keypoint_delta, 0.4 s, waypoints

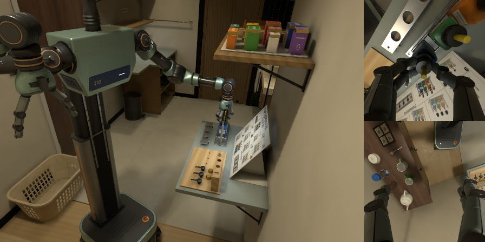R -359 332 552, 0 100 0, 57 0 82, 126, tips 0 -75 146, 12 74 147, -12 74 147. L 286 731 1268, 0 100 -1, 91 0 42, 23, tips 0 21 145, 12 -21 146, -12 -18 146. Base. Camera 882, 1 51 86, 100 -3 0

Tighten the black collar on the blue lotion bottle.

R501499502501500499501501499 L499512502484500494512500506t500493498i500506499m500501500 B500500500
